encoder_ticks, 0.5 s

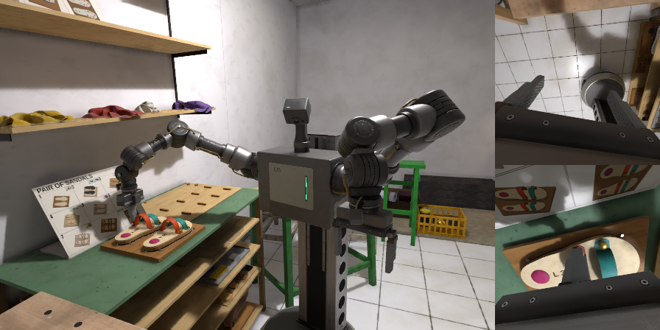R joints -49 137 24 76 -62 36 7, 546 -546 71, 0 0 -100, -95 -32 0, 0. L joints -25 137 29 105 -72 38 134, 456 439 191, 0 0 -100, 0 -100 0, 110. Torso joints 613. Base. Camera 1094 710 568, -70 -68 -22, -69 72 -5
1489,3606,2316,2915,1345,2457,2123,0,1766,3608,2373,3245,1232,2486,3571,110,613,0,0,2048

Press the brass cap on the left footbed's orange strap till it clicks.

1478,3604,2318,2915,1354,2451,2127,0,1764,3610,2373,3244,1233,2487,3571,110,613,0,0,2048
